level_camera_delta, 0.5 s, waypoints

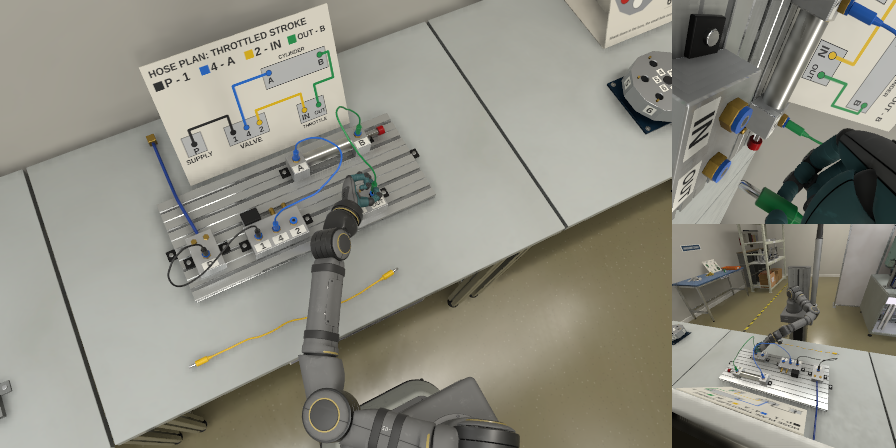R 139 1092 545, 84 34 43, -46 1 89, 2, tips 14 28 90, 16 47 91, 5 38 53. Camera 2048, 4 92 38, 100 -4 0

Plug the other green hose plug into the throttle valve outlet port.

R505506505505500494499t502514493i503486490m500500500
